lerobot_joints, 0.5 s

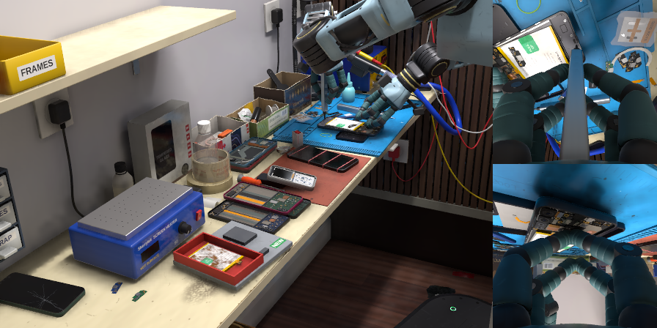R joints 18 44 -70 123 4 -49 -49, 379 -23 41, 54 47 -70, -66 75 -1, 0, tips 17 -9 128, 19 1 126, -19 5 130, -19 -5 129. L joints 58 6 -68 67 -119 87 44, 495 -30 81, -4 -15 -99, 99 -17 -2, 7, tips 19 13 131, 19 -10 131, -19 -3 129, -19 7 131. Torso joints 690. Base. Camera -528 1255 645, 66 -62 -42, -70 -71 -5
{"right_j1.pos": 18.3, "right_j2.pos": 43.6, "right_j3.pos": -69.6, "right_j4.pos": 122.6, "right_j5.pos": 3.5, "right_j6.pos": -49.0, "right_j7.pos": -49.3, "right_grip.pos": 0, "right_thumb_x.pos": 17.1, "right_thumb_y.pos": -8.6, "right_thumb_z.pos": 128.3, "right_index_x.pos": 18.6, "right_index_y.pos": 1.1, "right_index_z.pos": 126.3, "right_middle_x.pos": -18.6, "right_middle_y.pos": 5.4, "right_middle_z.pos": 129.6, "right_ring_x.pos": -18.6, "right_ring_y.pos": -4.8, "right_ring_z.pos": 129.1, "left_j1.pos": 58.2, "left_j2.pos": 5.7, "left_j3.pos": -68.0, "left_j4.pos": 66.8, "left_j5.pos": -118.8, "left_j6.pos": 86.7, "left_j7.pos": 44.4, "left_grip.pos": 6, "left_thumb_x.pos": 18.9, "left_thumb_y.pos": 12.7, "left_thumb_z.pos": 130.6, "left_index_x.pos": 18.6, "left_index_y.pos": -10.3, "left_index_z.pos": 130.8, "left_middle_x.pos": -18.6, "left_middle_y.pos": -2.9, "left_middle_z.pos": 128.8, "left_ring_x.pos": -18.6, "left_ring_y.pos": 7.0, "left_ring_z.pos": 131.0, "t1.pos": 690.0, "forward.pos": 0.0, "left.pos": 0.0, "turn_left.pos": 0.0}

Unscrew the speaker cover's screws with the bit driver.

{"right_j1.pos": 18.2, "right_j2.pos": 43.3, "right_j3.pos": -69.8, "right_j4.pos": 121.0, "right_j5.pos": 3.8, "right_j6.pos": -47.9, "right_j7.pos": -49.3, "right_grip.pos": 0, "right_thumb_x.pos": 18.9, "right_thumb_y.pos": 1.7, "right_thumb_z.pos": 123.9, "right_index_x.pos": 18.6, "right_index_y.pos": -12.3, "right_index_z.pos": 119.2, "right_middle_x.pos": -18.6, "right_middle_y.pos": -14.0, "right_middle_z.pos": 117.8, "right_ring_x.pos": -18.6, "right_ring_y.pos": 14.1, "right_ring_z.pos": 117.9, "left_j1.pos": 52.2, "left_j2.pos": 5.8, "left_j3.pos": -62.6, "left_j4.pos": 72.2, "left_j5.pos": -135.8, "left_j6.pos": 86.9, "left_j7.pos": 118.7, "left_grip.pos": 0, "left_thumb_x.pos": 18.9, "left_thumb_y.pos": -2.1, "left_thumb_z.pos": 124.3, "left_index_x.pos": 17.6, "left_index_y.pos": 13.9, "left_index_z.pos": 117.8, "left_middle_x.pos": -18.6, "left_middle_y.pos": 15.0, "left_middle_z.pos": 118.2, "left_ring_x.pos": -18.6, "left_ring_y.pos": -15.2, "left_ring_z.pos": 118.1, "t1.pos": 688.9, "forward.pos": -0.1, "left.pos": 0.0, "turn_left.pos": 0.0}
